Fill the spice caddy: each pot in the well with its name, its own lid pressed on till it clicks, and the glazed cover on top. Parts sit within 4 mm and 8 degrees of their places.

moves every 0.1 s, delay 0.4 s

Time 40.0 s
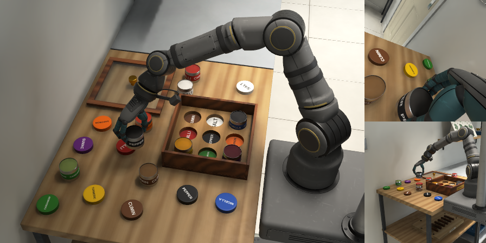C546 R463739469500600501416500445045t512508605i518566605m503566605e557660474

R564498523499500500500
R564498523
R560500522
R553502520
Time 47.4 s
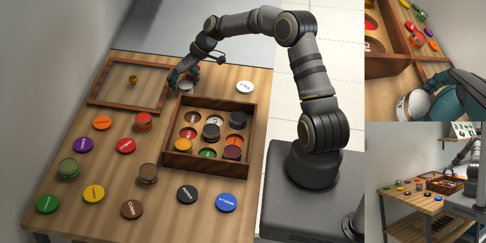C546 R498759541500600500405500468058t513504605i518575606m503575605e568676499

Rt500504500i500496500m500495500
Rt500499500i500496500m500500499
Rt500504500i500498500m500498500
Rt500513499i499494499m500496499
Rt501522497i499489499m500493499
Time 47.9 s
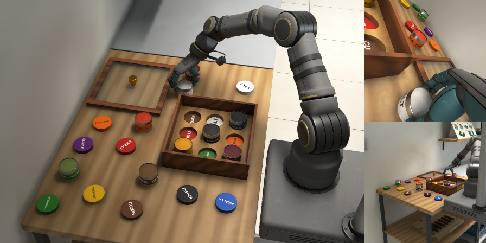C546 R498760541500600500405500468048t513508605i518570606m503568606e567677500

R500496500t501522496i499488498
R500491500t501522496i500486498m501491498
R501481499
R501471497
R504460492500499500500
R509453485500497500500
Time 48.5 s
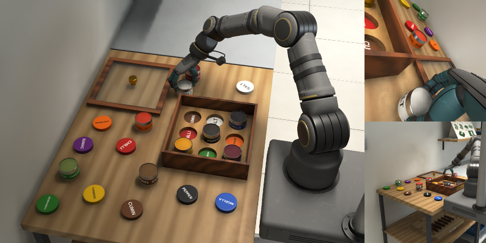C546 R498760541500600500405500468045t513510605i518568605m503568605e567677500

R516454475500495500500
R522461465500492500500
R528473457500491500500
R531485451499490500500
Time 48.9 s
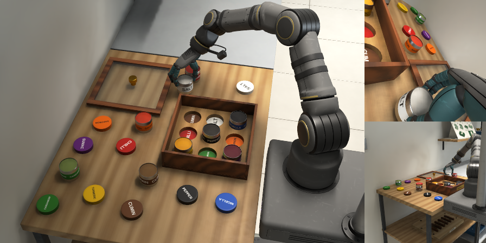C546 R499752540500600500405500468045t513510604i518568605m504568605e568673497

R533493448499489500500
R534498447499488499500
R532501450499489499500
R528504456500491499500
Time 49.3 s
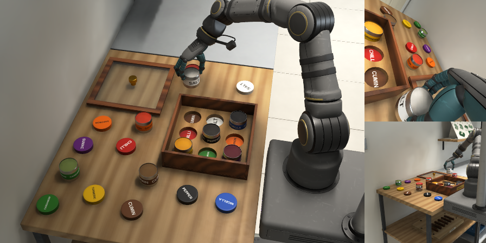C546 R504740532500600501407500463045t513510604i518568605m504568605e574663487

R521507466499493500500
R513510478499495500500
R507510489
hold
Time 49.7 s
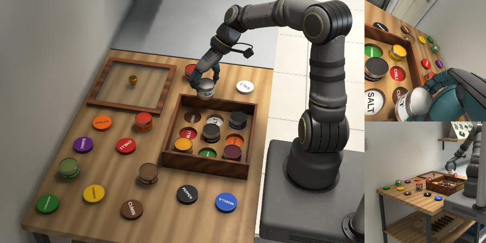C546 R515737514500600500413500451045t513510604i518568605m504568605e578655474

hold
hold
Rt502521496
hold
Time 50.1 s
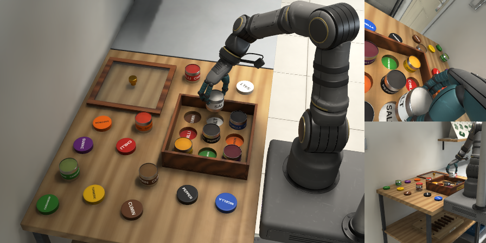C546 R521740505500600500416500445045t513510604i518568605m504568605e579652467

R499502500
R500514500
R500527500
R500533501
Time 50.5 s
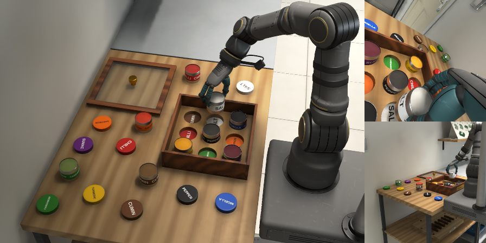C546 R521741505500600500416500445045t513510604i518568605m504568605e579652468

R500532500
R500527500
R500523499
R500518500
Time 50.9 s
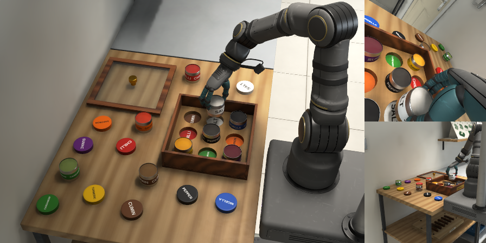C546 R521746505500600500416500445045t513510604i518568605m504567605e579653470

R499514500
R499509500
hold
hold
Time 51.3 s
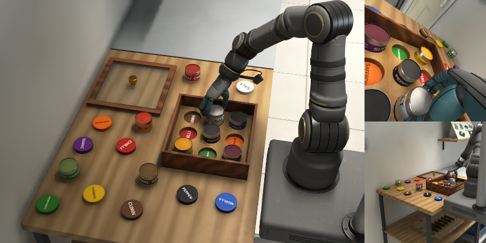C546 R521755505500600499416500445045t513510604i518568605m504567605e579656476

hold
R500500501t501516498i499489499m500493499
R500499501t500506500i500496500m500498500
R500498501t500499500i500501500m500501500
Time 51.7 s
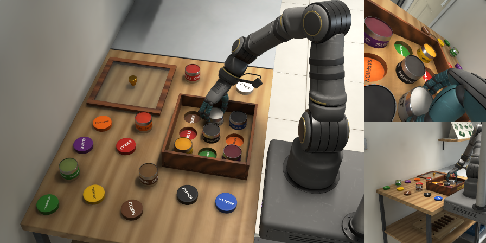C546 R521757505500600500416500445045t513510604i518568605m504567605e578657479

Rt500499500i500501500m500501500
R500495500t500499500i500502500m500502500
R500491500t500498500i500502500m500502500
R499481500t500495500i500506500m500506500
R499473502t500490500i500510500m500510500
R495467515500502500500i499508500
R490468530500505500500t500495500
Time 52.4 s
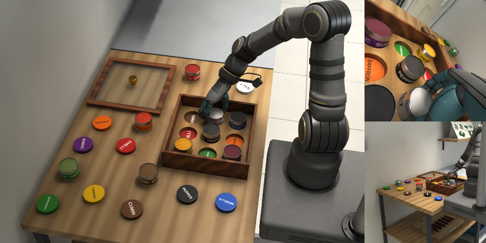C546 R521757505500600500416500445049t513508605i518570606m503569606e578657479

R485478547500508500500
R482490557500510500500
R481501562500512500500
R481507564501512500500
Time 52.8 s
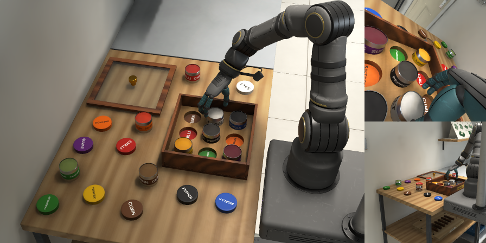C546 R521750506500600500416500445066t513500605i518579606m503578606e579655474

R481510564501512500500
R480511564501512500500
R480511564501512500500
R480511563501512500500
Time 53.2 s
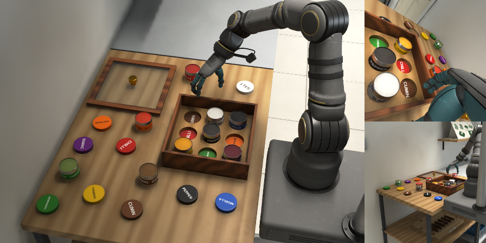C546 R516744522500600499411500454068t513499605i518579606m503579606e577659482

R483512557501511500500
R486513547501509500500
R490514532501506500500
R493514519
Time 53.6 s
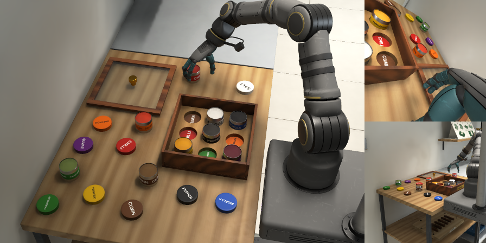C546 R510747542500600499406500466068t513499605i518579606m503579606e573669495

hold
R498505504
hold
hold
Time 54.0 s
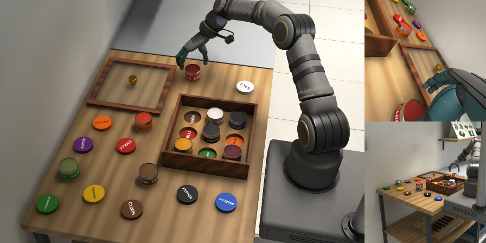C546 R505751558500600500403500476068t513499605i518579606m503579606e567682503

hold
R500510500t500502500i500499500m500498500
R500519500t500505500i500496500m500496500
R500520500m500496500
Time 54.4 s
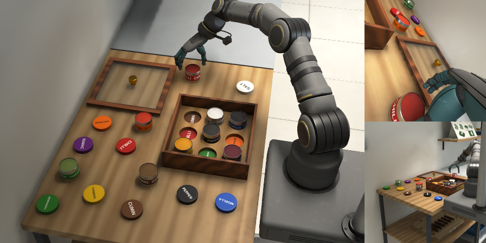C546 R505754561500600500403500477068t513499605i518579606m503579606e566685505

R500514500t499504500i500497500m500495500
R500507500t499504500i500497500m500495500
Rt500504500i500496500m500495500
Rt500504500m500495500
Rt500504500i500496500m500495500
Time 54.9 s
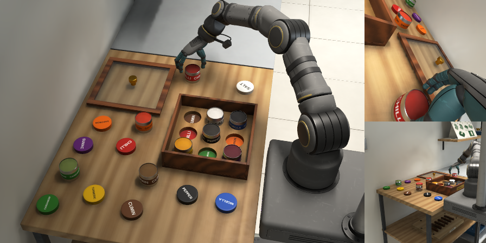C546 R505758561500600500403500477062t513502605i518577606m503576606e566687505

Rt500504500i500496500m500495500
Rt500504500i500496500m500495500
Rt500499500i500496500m500499500
Rt500503500i500499500m500499500
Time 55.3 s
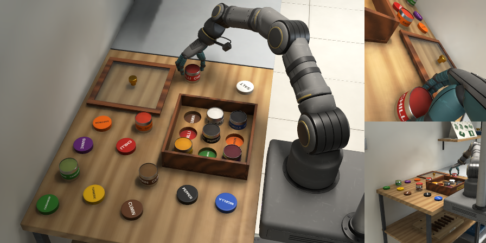C546 R505760561500600500403500477053t513506605i517573606m503571606e566688506

Rt500511499i500495499m500496499
Rt501520497i500490498m500494498
Rt501522497i500488499m500492498
R500496499t501522496i500486498m500491498
R500490499m500490498
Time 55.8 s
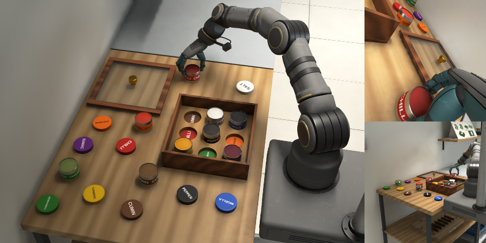C546 R505760561500600500403500477047t513508605i518569606m503567606e566688506

R500479498
R499468495
R499458487500498500500
R498453475500495500500
R497456461500491500500
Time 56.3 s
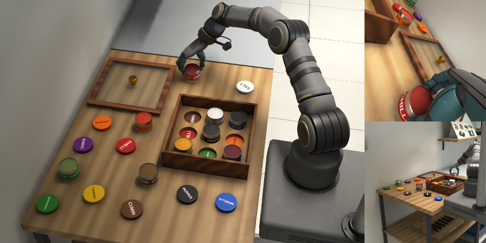C546 R505759561500600500403500477045t513510604i518568605m503567605e566687506

R497465448500488500500
R496477439499487500500
R497486434499486500500
R496492432499485500500
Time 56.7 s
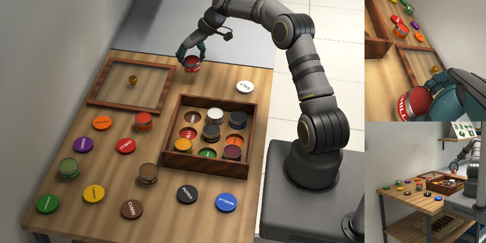C546 R505748558500600500403500475045t513510604i518568605m503566605e567680502

R496494431500485500500
R496495431500485500500
R496495431499485500500e507480470
R496496432499485499500
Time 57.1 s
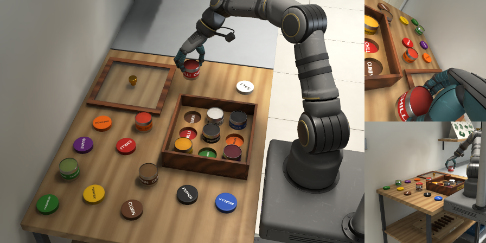C546 R503738538500600500408500461045t513510604i518568605m503566605e570668492

R496496432499485499500
R496500437500486499500
R496505445500488500500
R497510459499491500500
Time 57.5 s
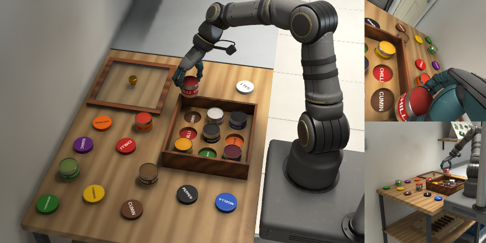C546 R502737516499600501416500446045t513510604i518568605m503566605e572659482

R498513475499494500500
R499512488
hold
hold
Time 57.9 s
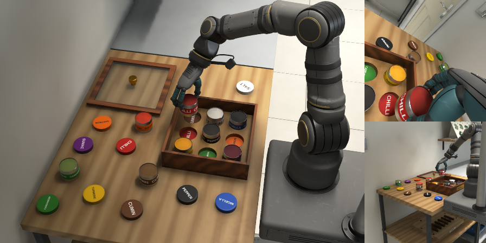C546 R501737496500600501425501434045t513510604i518568605m503566605e573655473

R500501500
hold
hold
hold
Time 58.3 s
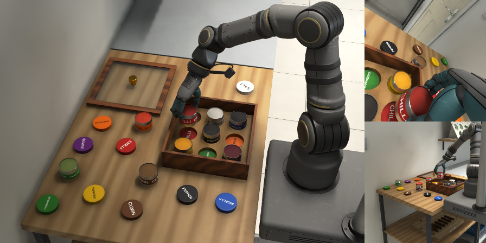C546 R500740492500600500427500432045t513510604i518568605m503566605e572655472

hold
R500500501
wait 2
R500514501
R500528502
R500536502
R499533501
R499527500
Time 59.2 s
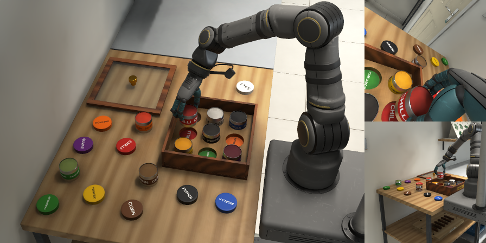C546 R501741492500600500427500432045t513510604i518568605m503566605e572655472

R500522500
R500518500
R500514500
R500509500
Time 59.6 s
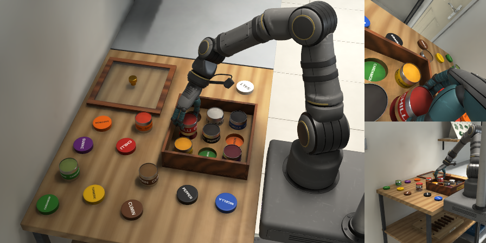C546 R501751492500600500427500432045t513510604i518568605m503566605e571658478

hold
hold
hold
Rt501511499i499493499m501495499
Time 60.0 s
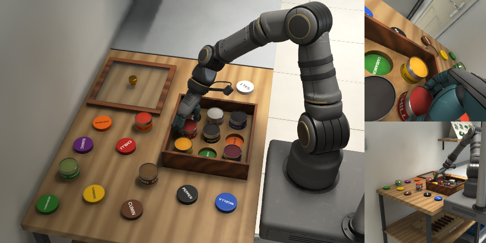C546 R501757492500600500427500432045t513510604i518568605m503566605e570660482

R500499500t501500500i500499500m500499500
Rt500499500i500501500m500501500
R499498500t500499500i500502500m500502500
R499495500t500499500i500502500m500503500
R499491501t500498500i500503500m500503500
R500480500t500492500i500508500m500509500
R498471498t500491500i500509500m500511500
R490465486t500493500
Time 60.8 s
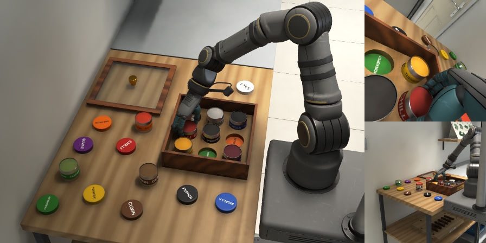C546 R501757492500600500427500432049t513507604i518570605m503568605e569660482

R480465472
R470475458
R463488449
R460498444
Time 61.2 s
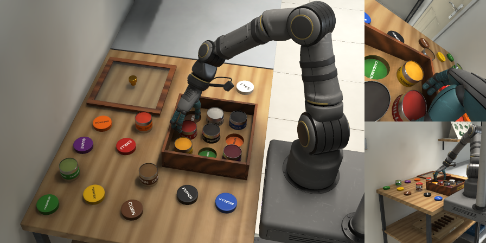C546 R500751492500600500427500432065t513500605i518578605m503577606e570658479

R459503442m501500500
R459507442
R460511444
R466517452
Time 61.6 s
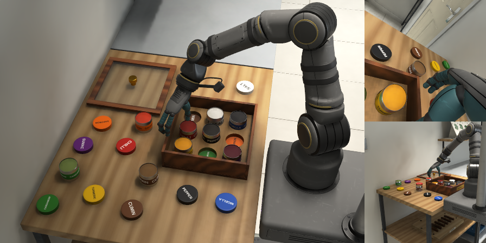C546 R491744479500600500427500432069t513498604i518580605m503580605e569655472

R474521463
R484522477
R492520487
R497514495
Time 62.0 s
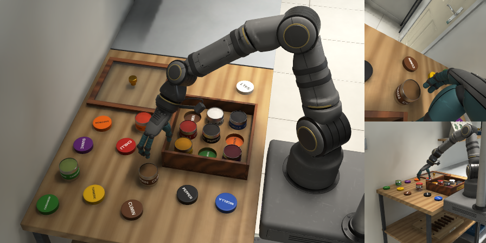C546 R478746461501600500427501432069t513498604i518580605m504580605e562657472

hold
hold
hold
hold
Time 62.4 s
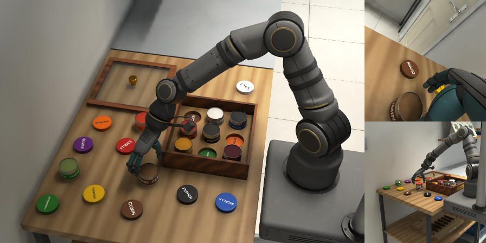C546 R473753453500600500427500432069t513498604i518580605m504580605e554661473

R500509501t500505500i500494500m500495500
R500518501
R500519501t500505500
R500514501t500505500i500495500m500495500
Rt500505500i500494500m500495500
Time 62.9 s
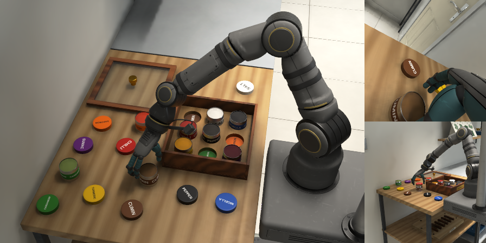C546 R473754453500600500427500432069t513498604i518580605m504580605e554662474

Rt500505500m500495500
Rt500505500i500495500m500495500
Rt500505500i500495500m500495500
Rt500499500i499500500m500495500
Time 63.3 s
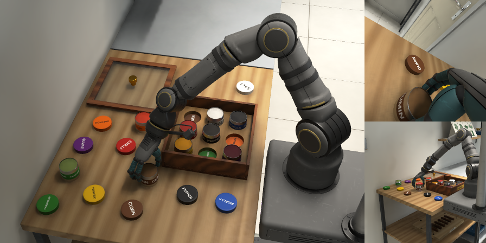C546 R473759453500600500427500432056t513504604i518572605m504574605e552664476

Rt500499500m500495500
Rt500508500i500495500m500499500
Rt501518498i500490499m500497499
Rt501524496i500486498m500495498
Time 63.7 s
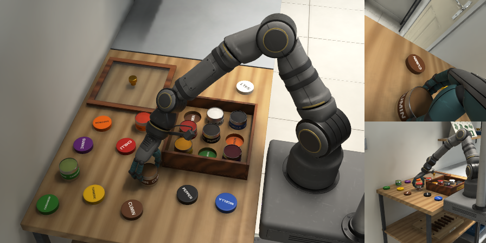C546 R473760453500600500427500432048t513507604i518568605m504568606e551665476

Rt501522497m500494498
R500496500t501522496i499485497m500492498
R500491500
R500481501
R501469502
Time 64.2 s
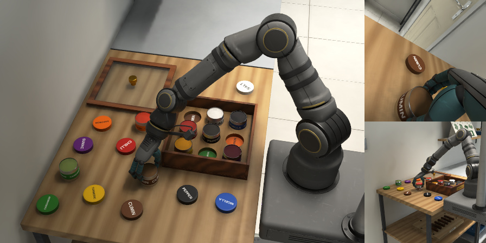C546 R473760453500600500427500432046t513509604i518568605m504567605e551665476

R503458507
R508450514
R514450525
R520458536
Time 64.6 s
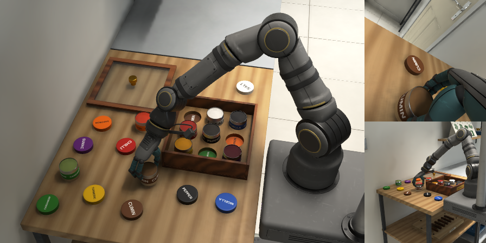C546 R473758453500600500427500432045t512509604i517567605m504567605e552663475

R525470546
R529484553
R531493556
R532499558
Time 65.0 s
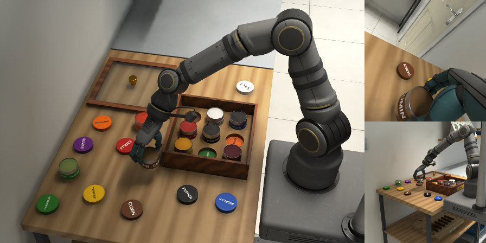C546 R475744456500600500427500432045t512509604i517567605m503567605e559658470

R532501558
R532502558
R532502558
R532502558
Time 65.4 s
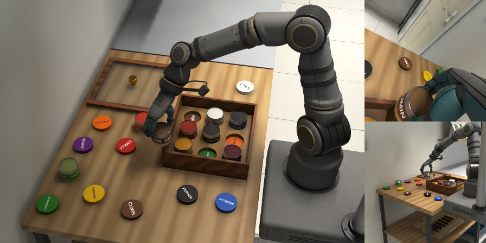C546 R483736472500600500427500432045t512509604i517567605m503567605e567655469

R530504554
R526506547
R520508536t503522497i500485498m500493499
R512510523
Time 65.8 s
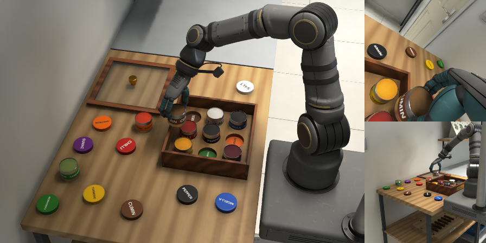C546 R492737488500600500427500432045t512509604i517567605m503567605e570655473

R507509513
R502506505
hold
hold
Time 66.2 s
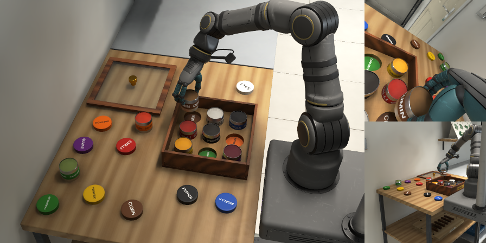C546 R502738506500600500427500432045t512509604i517567605m503566605e572658479

hold
hold
R499514500
R499527500
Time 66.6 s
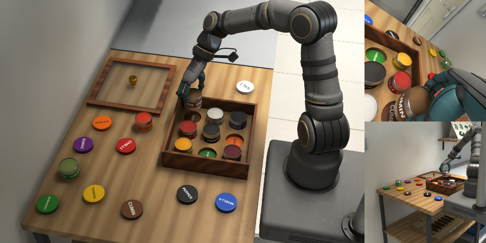C546 R504741509500600500427500432045t513509605i518567605m503566605e572659481

R499535500t501522496
R500533500e498512518
R500528500
R500523500
R499518500
